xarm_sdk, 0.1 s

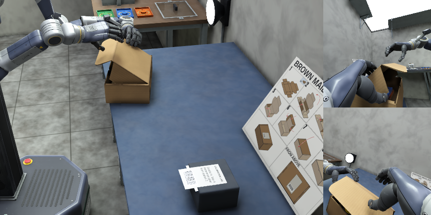R 434 -41 1034, 40 49 -78, 81 22 55, 60, tips 15 9 125, 21 85 125, 4 84 125, -12 85 122, -27 86 109. L 471 107 944, -16 -88 -45, -50 47 -73, 73, tips 18 -5 125, 21 -93 125, 3 -93 125, -12 -93 122, -27 -94 107. Base. Camera 618 -1388 1638, 0 83 -55, 100 0 0
right.set_servo_cartesian([434.5, -41.0, 1033.9, 144.6, -17.7, 117.2])
right.set_gripper_position(535)
right.move_thumb(15.0, 9.0, 124.5)
right.move_index(21.2, 84.7, 125.0)
right.move_middle(4.4, 84.2, 125.2)
right.move_ring(-12.5, 84.8, 121.8)
right.move_little(-27.4, 86.5, 109.5)
left.set_servo_cartesian([470.6, 107.2, 944.0, -121.7, -31.2, -172.9])
left.set_gripper_position(646)
left.move_thumb(17.6, -4.8, 124.9)
left.move_index(21.4, -92.8, 125.4)
left.move_middle(3.5, -92.5, 125.2)
left.move_ring(-12.2, -92.7, 122.0)
left.move_little(-27.3, -93.9, 107.4)
base.move(0.0, 0.0, 0.0)

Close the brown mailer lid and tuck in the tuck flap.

right.set_servo_cartesian([430.2, -22.3, 1030.9, 146.8, -14.3, 109.6])
right.set_gripper_position(537)
right.move_thumb(14.9, 9.0, 124.6)
right.move_index(21.3, 84.7, 125.1)
right.move_middle(4.4, 84.1, 125.9)
right.move_ring(-12.5, 84.9, 121.8)
right.move_little(-27.0, 86.2, 109.4)
left.set_servo_cartesian([470.4, 105.6, 937.4, -121.9, -31.3, -172.7])
left.set_gripper_position(663)
left.move_thumb(14.6, 0.2, 123.9)
left.move_index(20.9, -88.2, 126.0)
left.move_middle(3.4, -92.9, 125.2)
left.move_ring(-12.2, -92.9, 122.0)
left.move_little(-27.3, -94.0, 107.3)
base.move(0.0, -0.1, 0.0)
